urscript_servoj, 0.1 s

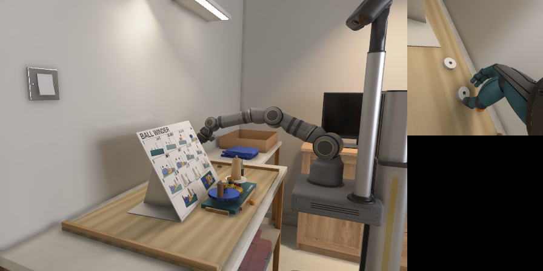R joints 13 59 21 48 5 44 -39, 690 32 51, -1 1 -100, 86 50 0, 35, tips 12 15 104, 20 63 105, 5 63 105. Torso joints 440. Base. Camera 68 1223 391, 42 -90 -15, -91 -42 1
servoj([0.2257, 1.0366, 0.3733, 0.8388, 0.0857, 0.7683, -0.6869])
rq_move(145)
set_thumb([0.012, 0.015, 0.104])
set_index([0.020, 0.063, 0.105])
set_middle([0.005, 0.063, 0.105])
set_torso([0.440])
set_base([0.000, 0.000, 0.0000])

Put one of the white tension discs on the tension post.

servoj([0.2222, 1.0424, 0.3710, 0.8282, 0.0807, 0.7692, -0.6946])
rq_move(147)
set_index([0.020, 0.062, 0.105])
set_middle([0.005, 0.062, 0.105])
